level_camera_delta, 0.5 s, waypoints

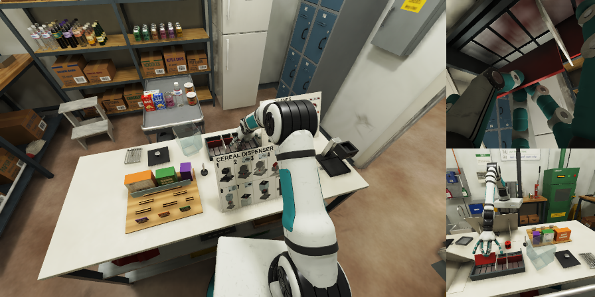R 128 754 747, 2 86 51, -25 -49 84, 1, tips 0 -7 146, 89 -29 145, 5 7 148, -6 7 147, -89 -29 145. Base. Camera 854, 0 76 65, 100 0 0

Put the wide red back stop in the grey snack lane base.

R500512500500500500505t500518488i500500500m486484486r512486488l500500500 B500500500
